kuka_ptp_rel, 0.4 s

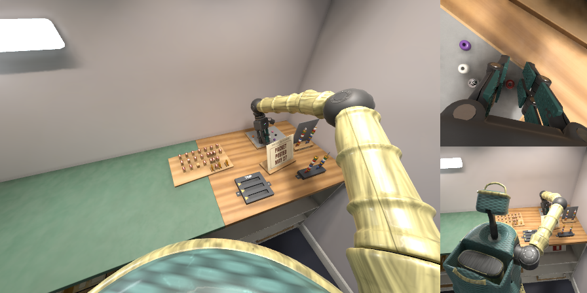R joints 103 12 44 59 120 86 -15, 900 -173 42, -27 -31 -91, -76 65 0, 25. Torso joints 666. Base. Camera 132 11 670, 73 10 -68, 14 -99 0

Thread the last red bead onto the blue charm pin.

GRIP(13.2)
